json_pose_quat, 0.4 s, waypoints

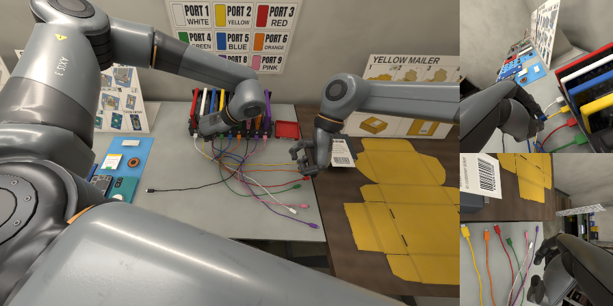R 407 -85 131, -14 57 -81, -68 -65 -34, 9, tips 17 29 107, 25 64 109, 6 44 75, -13 40 66. L 455 201 101, 13 10 -99, 41 -91 -4, 0, tips 16 -38 123, 24 -55 125, 6 -51 124, -14 -43 57. Base. Head 18 58. Camera 116 21 578, 51 17 -84, 31 -95 0
{"right": {"position": [0.407, -0.085, 0.131], "rotation": [0.258, -0.892, 0.328, 0.176], "gripper": 0.009, "thumb": [0.017, 0.029, 0.107], "index": [0.025, 0.064, 0.109], "middle": [0.006, 0.044, 0.075], "ring": [-0.013, 0.040, 0.066]}, "left": {"position": [0.455, 0.201, 0.101], "rotation": [0.036, -0.975, -0.206, -0.076], "gripper": 0.000, "thumb": [0.016, -0.038, 0.123], "index": [0.024, -0.055, 0.125], "middle": [0.006, -0.051, 0.124], "ring": [-0.014, -0.043, 0.057]}, "base": [0.000, 0.000, 0.000], "head": [0.318, 1.005]}

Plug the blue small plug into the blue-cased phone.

{"right": {"position": [0.380, -0.115, 0.110], "rotation": [0.194, -0.831, 0.499, 0.153], "index": [0.026, 0.064, 0.109]}, "left": {"position": [0.468, 0.212, 0.093], "rotation": [0.042, -0.975, -0.203, -0.076], "thumb": [0.020, -0.060, 0.114], "index": [0.023, -0.041, 0.120], "middle": [0.006, -0.041, 0.119], "ring": [-0.014, -0.043, 0.056]}, "head": [0.319, 1.005]}
